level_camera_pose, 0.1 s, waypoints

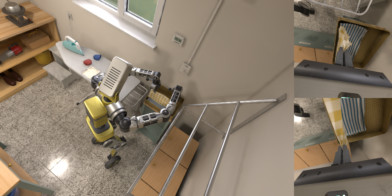R 471 1183 827, 11 99 -2, 57 -4 82, 3. L 293 1181 948, 14 99 -5, 57 -4 82, 3. Base. Camera 2195, 14 80 58, 98 -18 0
R618796457511599498557496582003 L573795487514599495557496582003 B500500500

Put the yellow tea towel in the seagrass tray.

R617801457511599497557496582000 L573801487514599495557496582001
